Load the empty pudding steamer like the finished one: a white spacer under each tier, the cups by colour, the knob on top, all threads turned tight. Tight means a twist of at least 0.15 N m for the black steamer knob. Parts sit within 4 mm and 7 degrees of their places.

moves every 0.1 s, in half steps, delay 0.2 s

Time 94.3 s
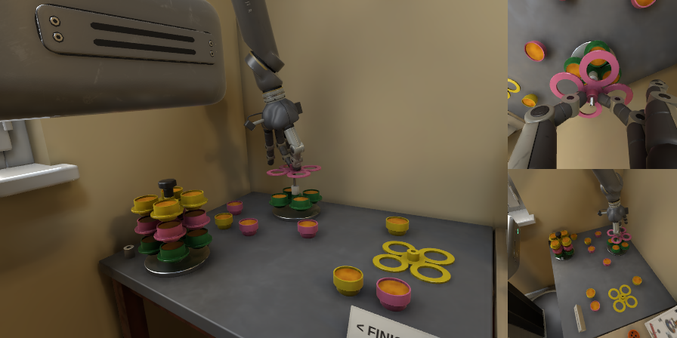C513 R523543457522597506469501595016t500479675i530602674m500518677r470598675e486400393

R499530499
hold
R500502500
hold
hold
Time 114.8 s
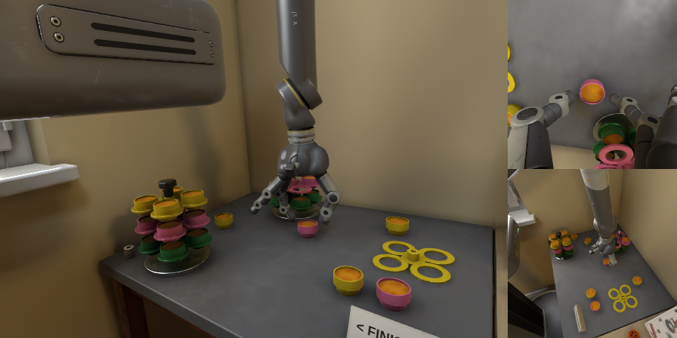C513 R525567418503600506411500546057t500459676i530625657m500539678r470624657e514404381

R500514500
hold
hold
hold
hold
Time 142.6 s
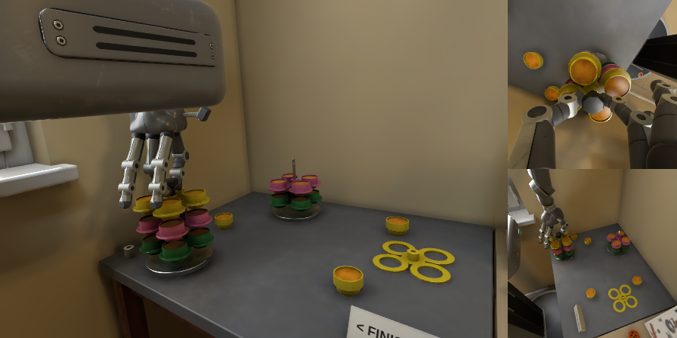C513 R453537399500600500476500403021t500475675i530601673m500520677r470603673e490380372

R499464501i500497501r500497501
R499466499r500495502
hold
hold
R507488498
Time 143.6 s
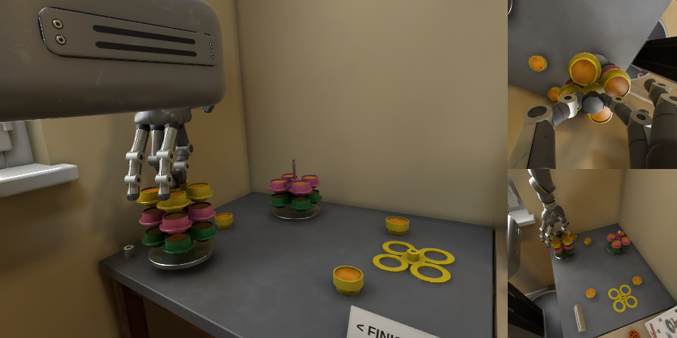C513 R457533399500600500476500403021t500475675i530594676m500520677r470596676e493377367

R544486492
R548484491
R551484491
R554486491
R551486491
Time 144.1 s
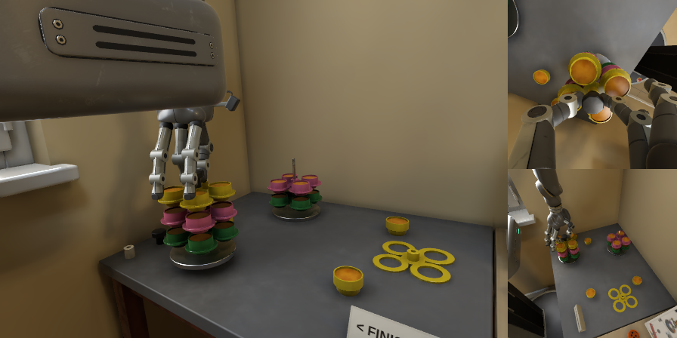C513 R470533397500600500476500403021t500475675i530594676m500520677r470596676e500376361

R547486492
R540488494
R531492494
R515500496
R503506497
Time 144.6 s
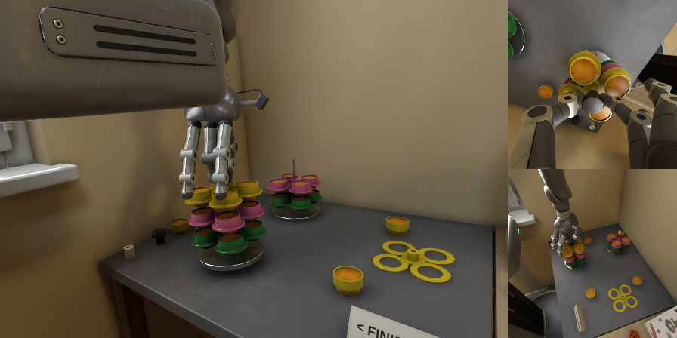C513 R482534396500600500476500403021t500475675i530594676m500520677r470596676e505377357

R499504499
R497498500
hold
hold
hold
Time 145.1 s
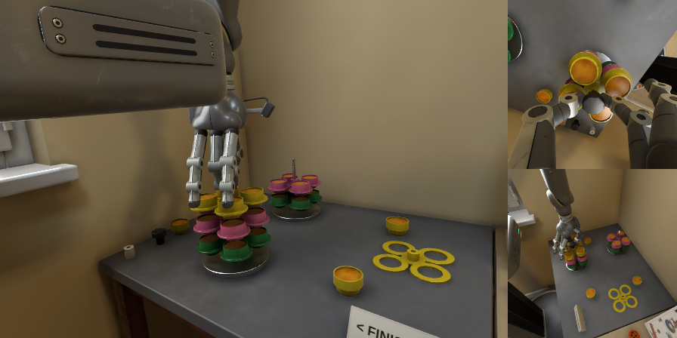C513 R483537395500600500476500403020t500477675i530594676m500520677r470596676e506379360

R496508499t500512496m500481493
Rt500499500m500499500
Rt500497501m500500501
Rt500495501m500501500
Rt500493501m500500498
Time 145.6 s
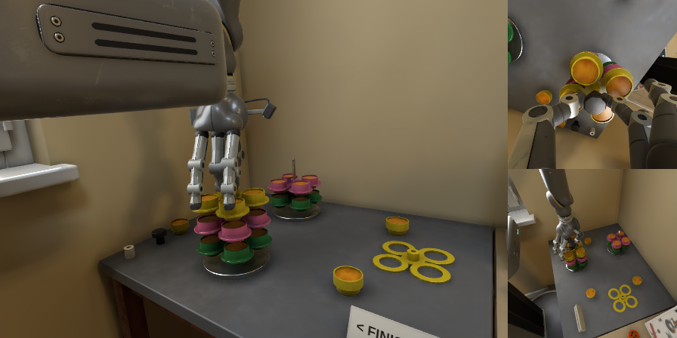C513 R484538395500600501476501403022t500478674i530594676m500524679r470596676e506379360

Rt500488501i500509496m500505498r500508496
Rt500484502i500516491m500508499r500518490
Rt500483502i500517491m500508499r500520488
Rt500485502i500516490r500518488
R500504497t500488502i500513491m500501500r500512491
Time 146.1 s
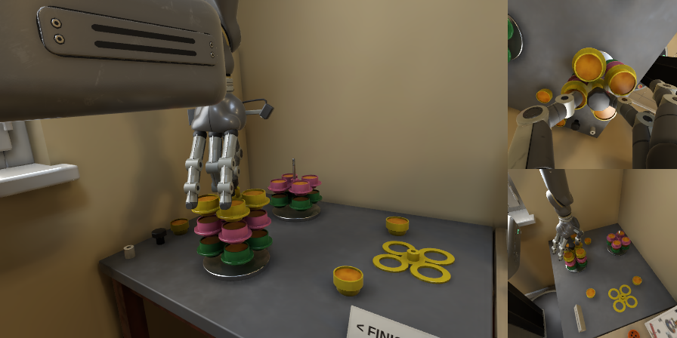C513 R483538395500600501476501403039t500469674i530605671m500532678r470607670e505379361

R500494497t500491502i500511491m500499501r500508493
R500474497i500508493
R491460497t500504500
R479458502t500508499r500502499
R456478508499496501500t500509499m500498499
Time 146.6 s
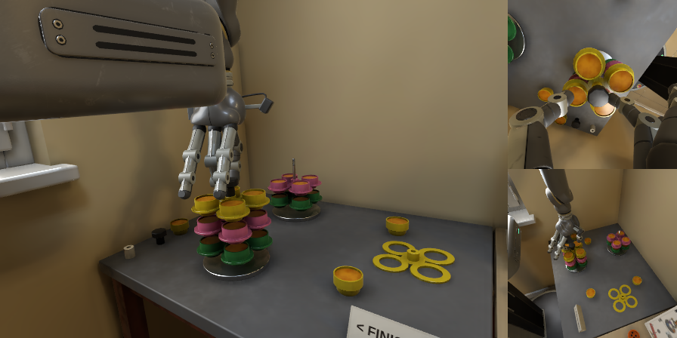C513 R483534395500600500476500403057t500456677i530623658m500535679r470623658e506377358

R434508514500492503500i500501500m500499500
R415530518501490504500
R406540520500490506500
R403542517502488507500
R401542518502486507500
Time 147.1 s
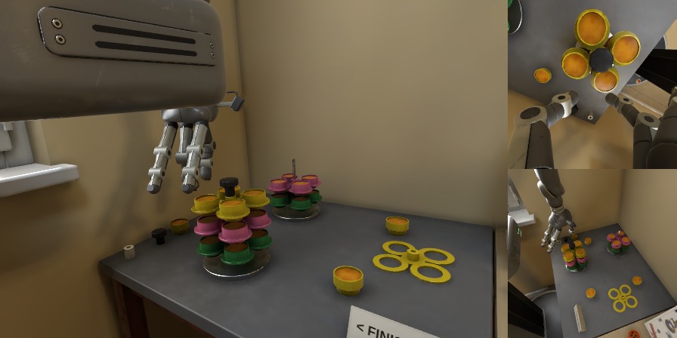C513 R463535399497600500483500402046t500464676i530625657m500533678r470625657e498379367

R401540518502486507500
R401542518502486507500
R404542518502486507500
R405542517500488508500
R421552515500488508500
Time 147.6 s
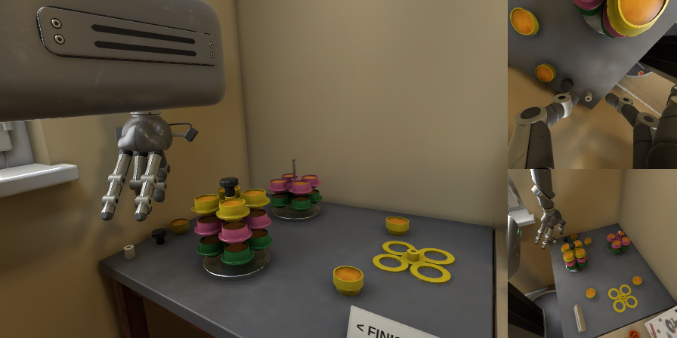C513 R438546404492600500495500400045t500465676i530625657m500533678r470625657e487388383

R444572512500488506500e456568557
R465576508501492504500e461566549
R485564504e469552534
R497540500501498501500e482532519
R501516499e493512507
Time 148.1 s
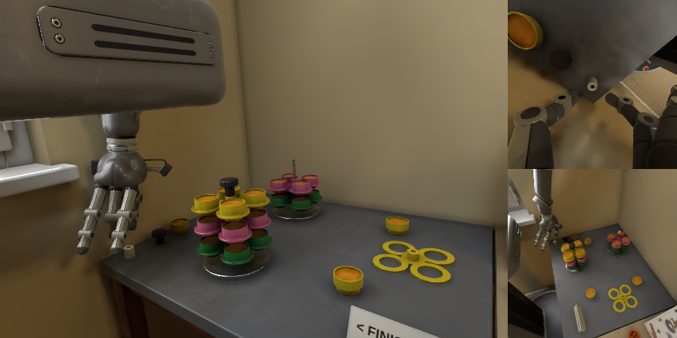C513 R421566407487599499504500400045t500465676i530625657m500533678r470625657e473408400

R503502500e499500501
hold
hold
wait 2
R500498500
hold
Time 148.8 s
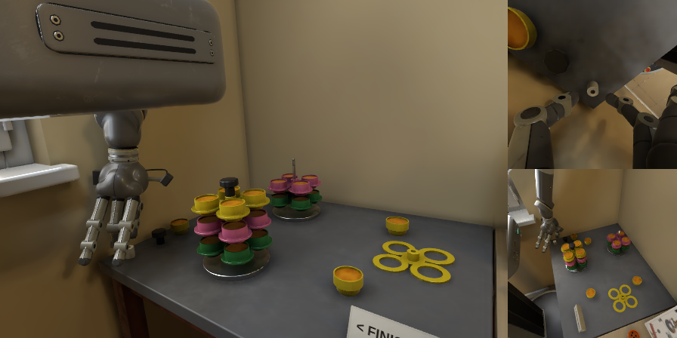C513 R421568407486599499505500400045t500465676i530625657m500533678r470625657e472410401

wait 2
R503508500t500505500m500494500
R504518499
R503522500t500505500m500494500
R501520501t500502500m500496499
R500516500t500507499i500497502m500489497r500497502
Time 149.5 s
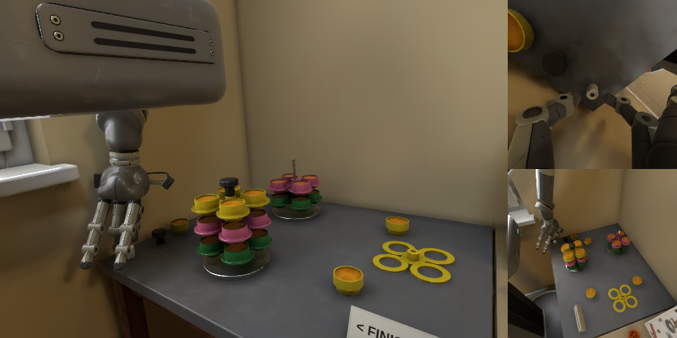C513 R422570407486599499505500400037t500468676i530625657m500528678r470625657e472411402

R500512500t500502500i500499500m500496499r500499500
R500506500i500501499m500502501r500501499
hold
hold
Rt500503500m500496500
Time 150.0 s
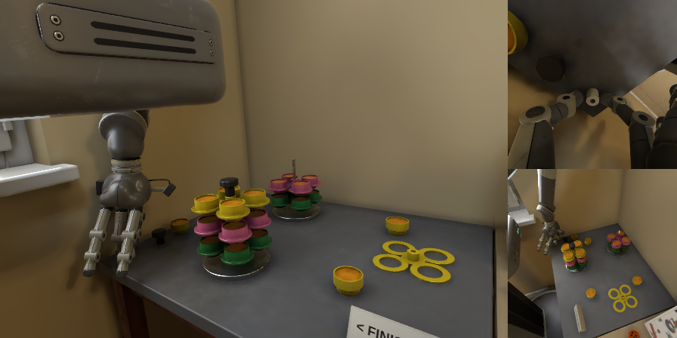C513 R422574407486599499505500400029t500472676i530625657m500525678r470625657e471415404

Rt500504500
Rt500504500m500495500
Rt500504500m500495500
Rt500504500m500496500
Rt500504500
Rt500499500m500499500
Rt500503499i500498502m500493497r500498502
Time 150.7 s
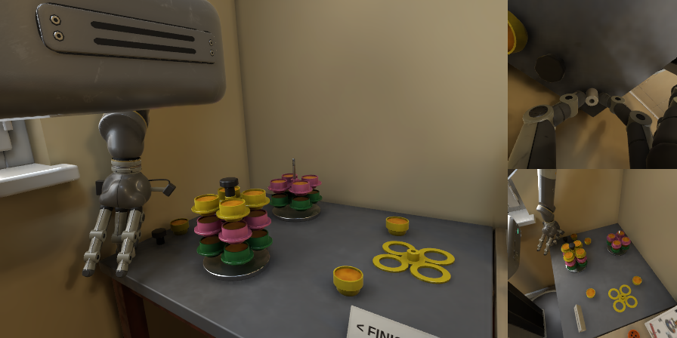C513 R422574407486599499505500400018t500477676i530625657m500519678r470625657e471415404

Rt500507497i500493506m500486494r500493506
Rt500511496i500493506m500482493r500493506
R500496500i500492506m500484494r500492506
R503482500i500492506r500492506
R511464500499502501500i500492506r500492506
R537454502499518501500i500492505r500492505
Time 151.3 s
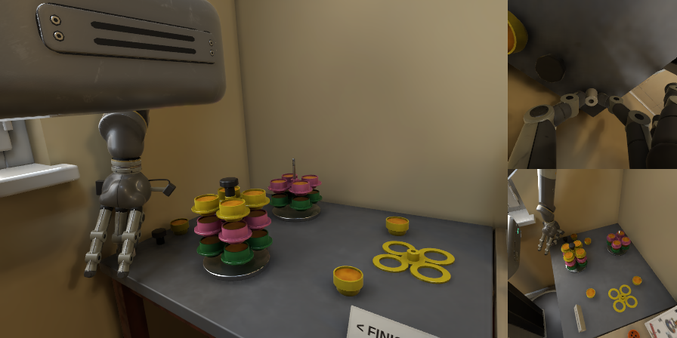C513 R422573407486599499505500400015t500478675i530618663m500516677r470618663e471415404

R564452503500534500500i500492505r500492505
R582458513500544500500i500492505r500492505
R589464523500550500500i500492505r500492505
R591468533500554500500i500492504r500492504
R587470540500556500500
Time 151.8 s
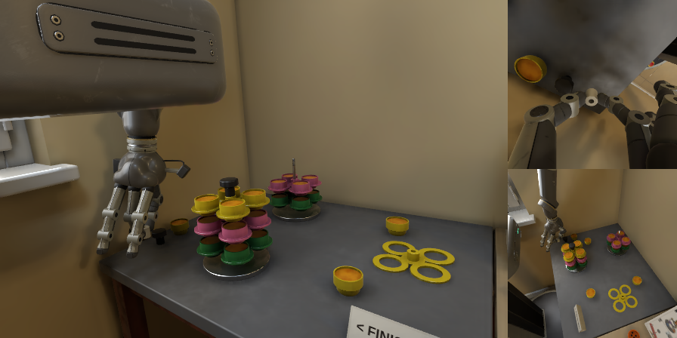C513 R434562409486599502482500402015t500478675i530606671m500516677r470606671e481402396

R581470543500556500500i500496502r500496502
R577470544500554500500i500496502r500496501
R576470543499554499500
R577470541499556499500
R574470541500556500500
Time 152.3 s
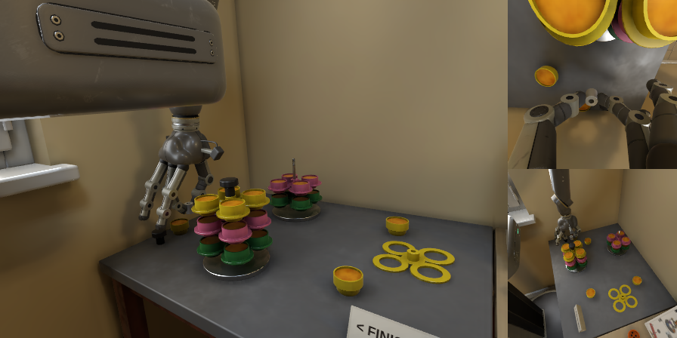C513 R458553420489599509435500424015t500478675i530597675m500516677r470597676e496395385

R573472540500554500500
R573470543500554500500
R574470541501556499500
R576470543501556499500
R576470543500556500500
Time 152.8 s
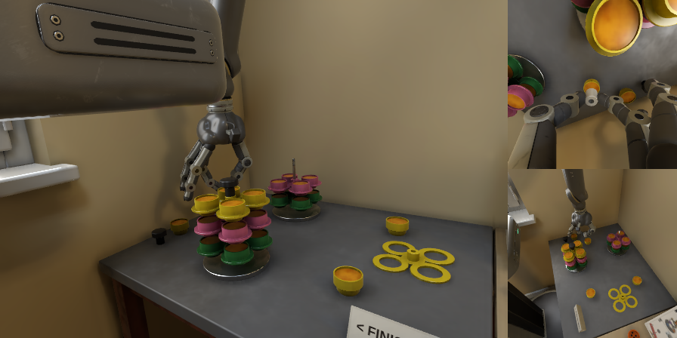C513 R481544433495599513404499474015t500478675i530595676m500516677r470594676e506391376

R580470544499556499500
R581468546499554499500
R581466548500554500500e515506493
R583468547501552499500e514510497
R581472546501548499500
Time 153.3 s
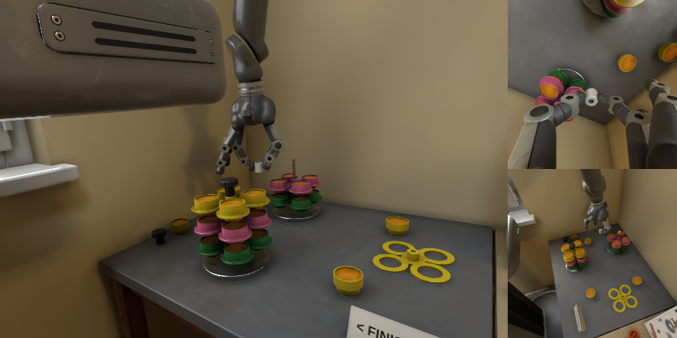C513 R501537444502599513402500522015t500478675i530595676m500516677r470594676e509391373

R574476541500542500500
R556490532500526500500
R537506519500512497500
R519508510
R504502504501500499500
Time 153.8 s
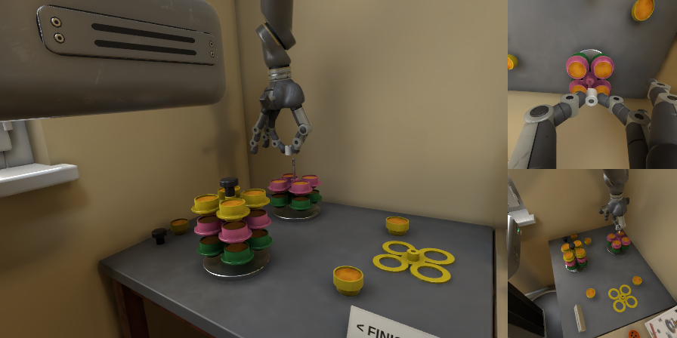C513 R521530455507599511419499559015t500478675i530595676m500516677r470594676e513395374

hold
hold
R499502501
R496506504
R497512503
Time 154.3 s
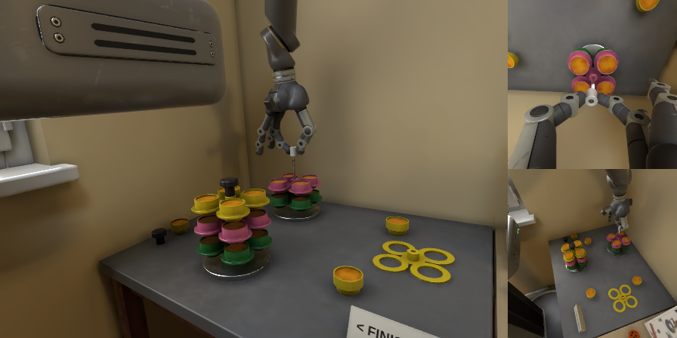C513 R524531456508599511421500561015t500478675i530595676m500516677r470594676e514397375

R499518499
R499522499
R499524501
R499524501
R500520500
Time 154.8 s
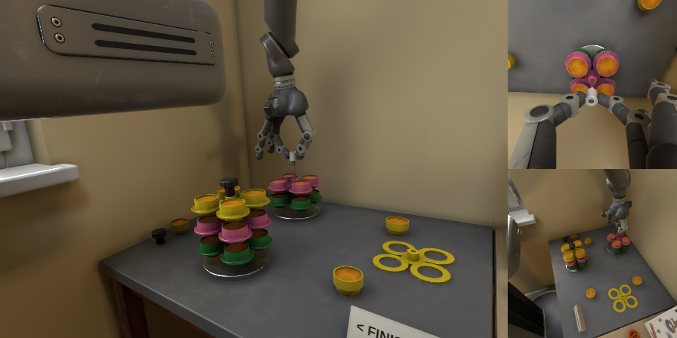C513 R523535457508599511421500561015t500478675i530595676m500516677r470594676e514399377

R501510499
hold
hold
hold
R500520500
